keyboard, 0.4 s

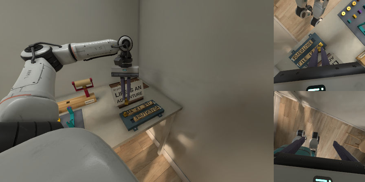R 272 225 -76, 0 100 0, 70 0 -71, 128. L -57 305 395, -2 98 -19, -100 -1 6, 13. Base. Head 45 34. Camera 451, 0 56 83, 100 0 0

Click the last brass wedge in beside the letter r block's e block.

L> d26 f48 s50 i1 q27 x13
